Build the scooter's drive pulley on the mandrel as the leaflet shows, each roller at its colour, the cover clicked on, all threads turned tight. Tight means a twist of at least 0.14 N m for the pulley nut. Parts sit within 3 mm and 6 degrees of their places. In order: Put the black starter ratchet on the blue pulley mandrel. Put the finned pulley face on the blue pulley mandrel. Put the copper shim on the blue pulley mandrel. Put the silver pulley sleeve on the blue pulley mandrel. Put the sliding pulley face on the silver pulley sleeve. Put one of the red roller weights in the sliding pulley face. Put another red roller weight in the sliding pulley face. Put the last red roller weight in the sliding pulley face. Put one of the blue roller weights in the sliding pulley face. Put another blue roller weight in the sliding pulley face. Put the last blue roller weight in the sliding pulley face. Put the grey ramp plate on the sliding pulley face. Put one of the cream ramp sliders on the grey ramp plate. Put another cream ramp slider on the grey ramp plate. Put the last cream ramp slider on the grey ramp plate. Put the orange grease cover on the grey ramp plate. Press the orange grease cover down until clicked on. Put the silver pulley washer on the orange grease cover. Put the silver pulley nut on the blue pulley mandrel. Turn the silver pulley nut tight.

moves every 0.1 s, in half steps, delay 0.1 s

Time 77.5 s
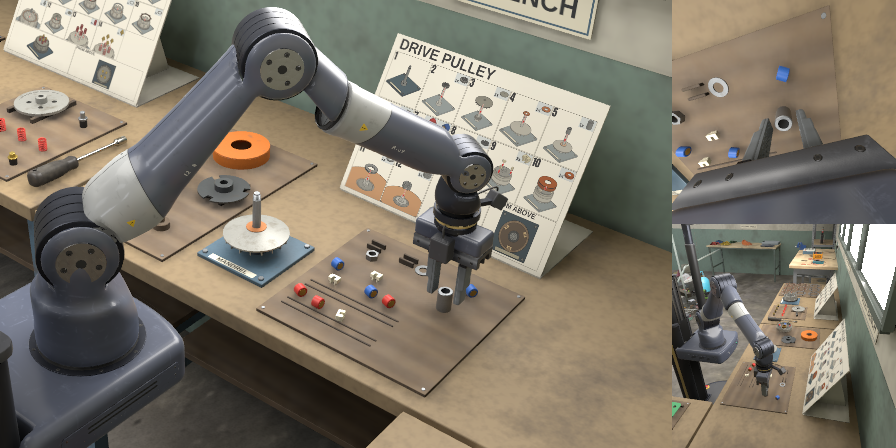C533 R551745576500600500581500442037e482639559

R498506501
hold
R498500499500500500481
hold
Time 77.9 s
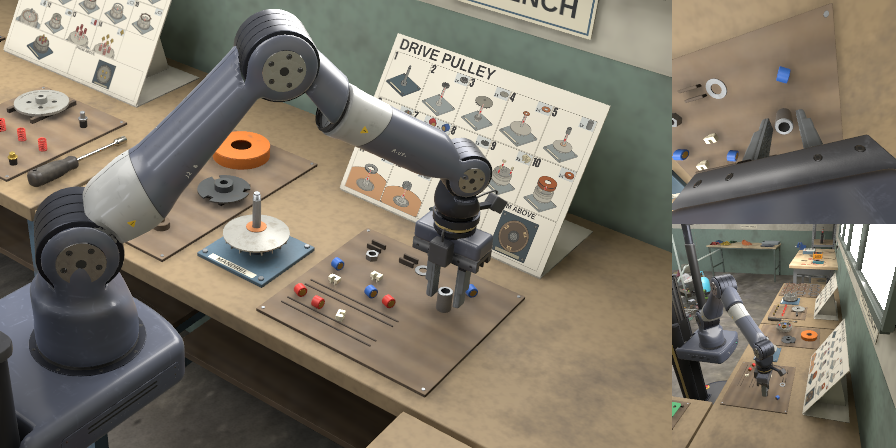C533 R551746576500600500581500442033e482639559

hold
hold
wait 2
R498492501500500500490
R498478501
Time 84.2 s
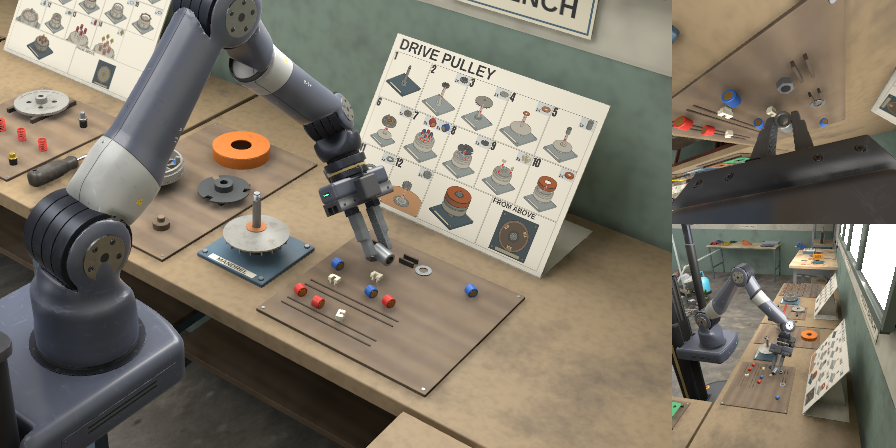C533 R526740600534584457578500563023e461632584

R505486504563502554500
R505496506572502561500
R506500508578500562500
R508500509581500563500
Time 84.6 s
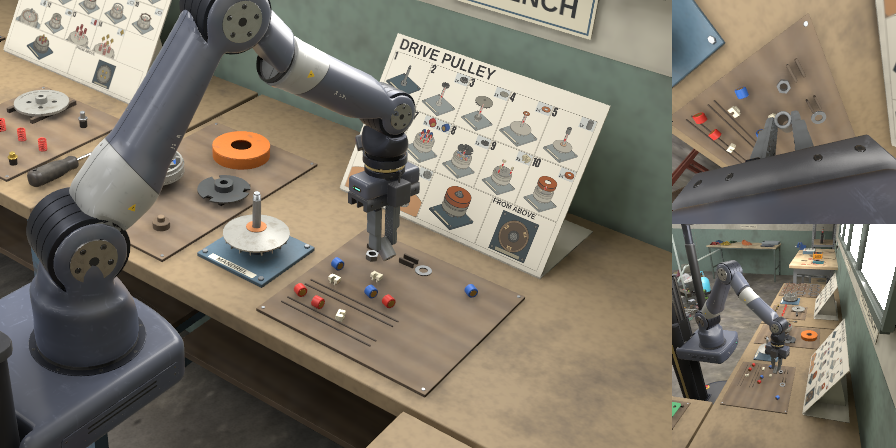C533 R527738601493600506578501563023e469630568

R508500509575502557500
R507504506566502551500
R503514505548500537500
R499524502530500525500
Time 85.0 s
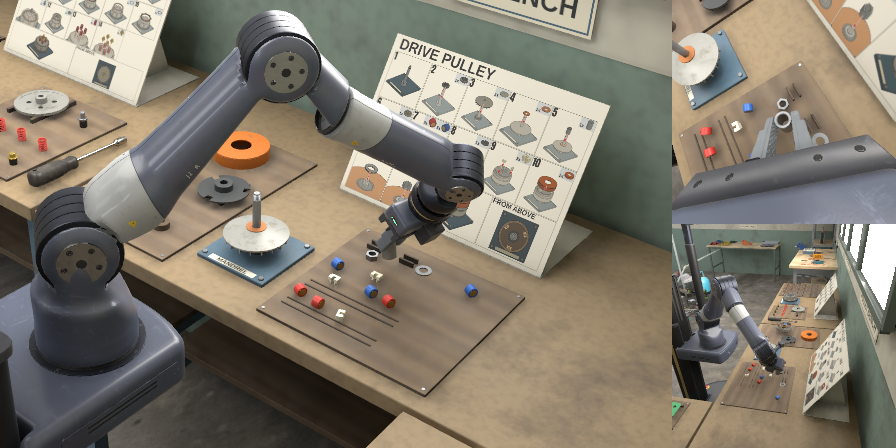C533 R529739602460577550578500563023e486643559

R498522501517500513500
R498516501
R498512501
R498512499
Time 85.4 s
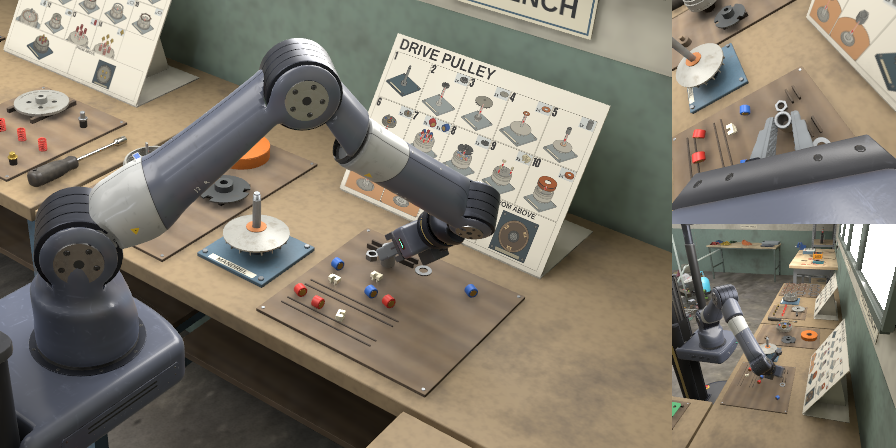C533 R529743603456571555578500563023e490648558

R498508499
R498506499499500502512
hold
hold
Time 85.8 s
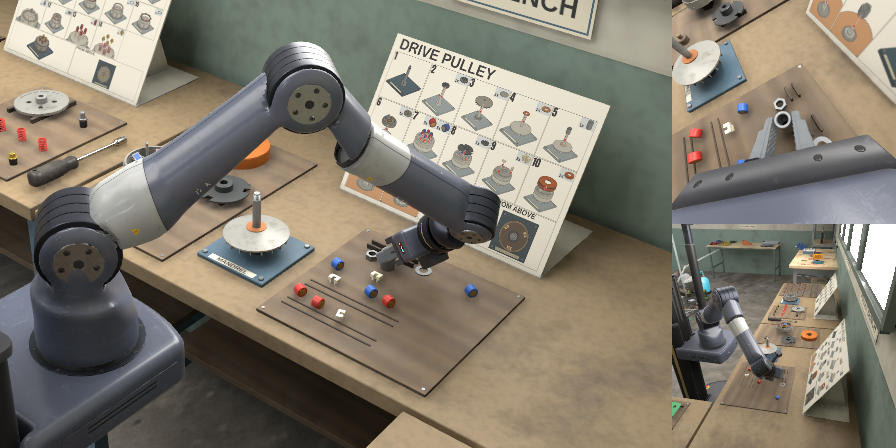C533 R530744602455570555578500563029e491649558

hold
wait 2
R496494501
R498486501
R498474499497500497500
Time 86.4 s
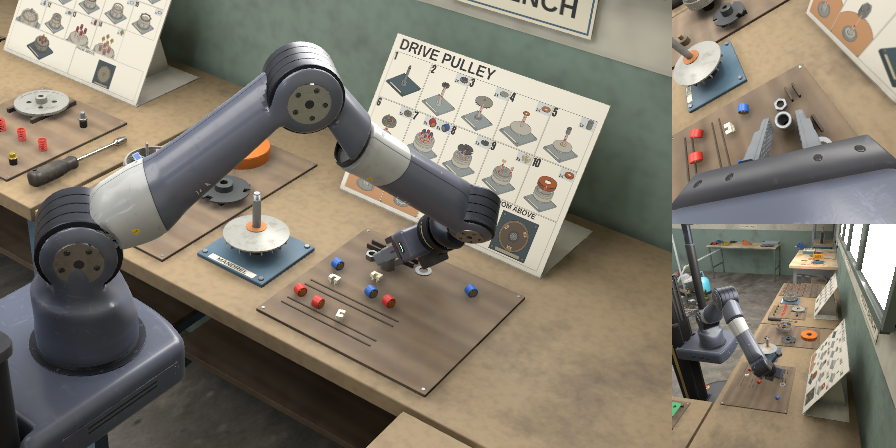C533 R529744603455570555578500563035e491649558

R498466499493500494500
R498472499484500485500
R500484500472502475503
R499492498458502467500
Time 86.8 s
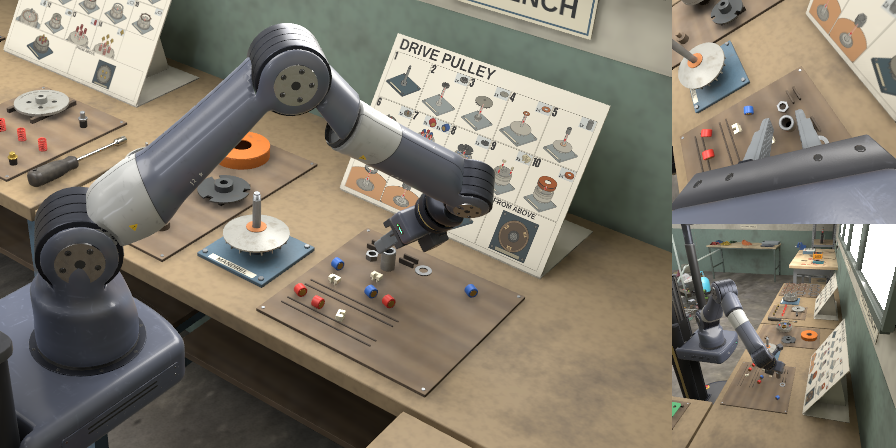C533 R530738602464581546578500562035e484640559

R499498496447500460500
R501498498448500458500
R501500498451502461500
R501502498463502470500
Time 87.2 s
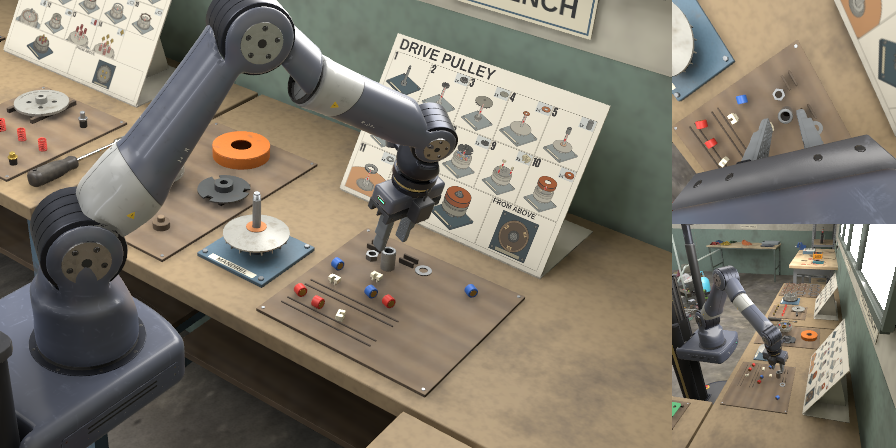C533 R530737602491599512579500561038e471631567

R500506500476500481500
R501508498488500490500
R498508499495500496500
hold
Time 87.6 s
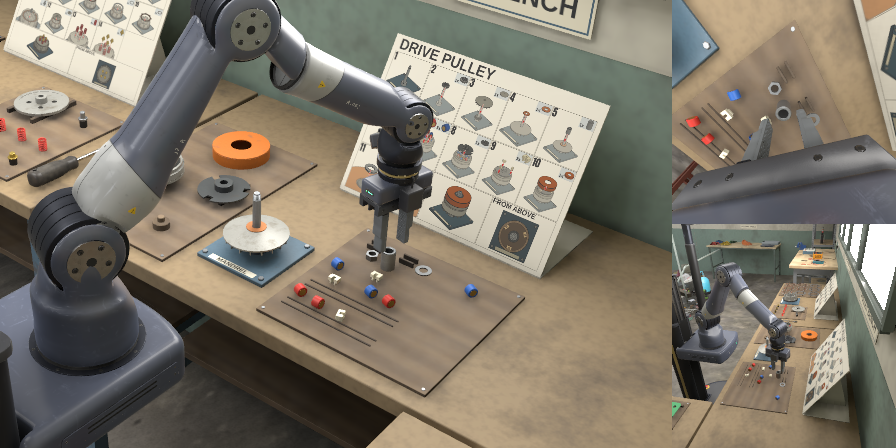C533 R530739601500600500579500561038e469631570

hold
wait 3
R497510503
R494520507500498500500
R494526505
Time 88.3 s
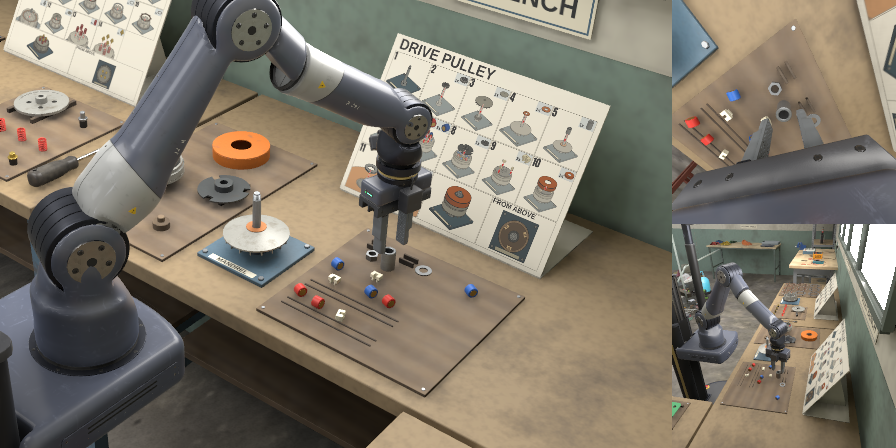C533 R530740602500600500579500561038e469631570

R497524503
R498520501
R498514499
R498506499
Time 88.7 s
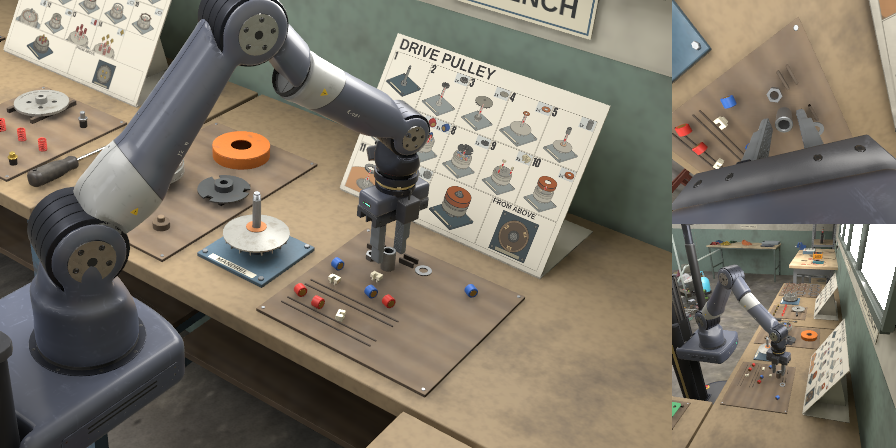C533 R529745603500600500579500562038e471633572

hold
R498500501500500500480
hold
hold
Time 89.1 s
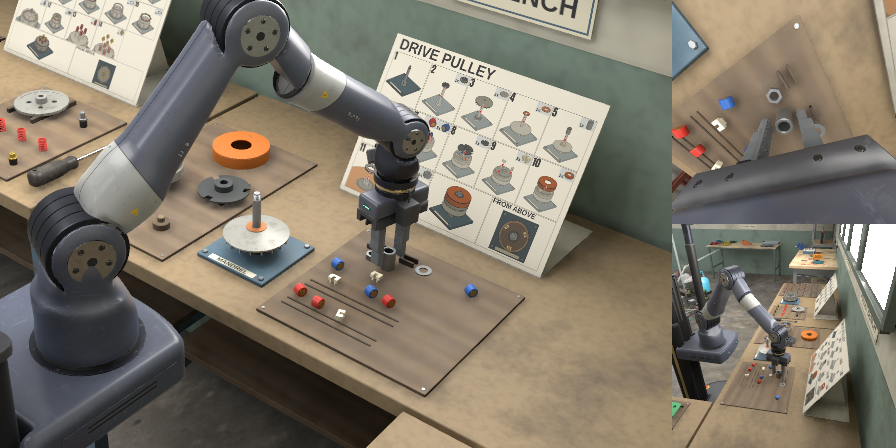C533 R530746603499600500579500562030e471634572

R498498499
R498498499501500498491
hold
hold
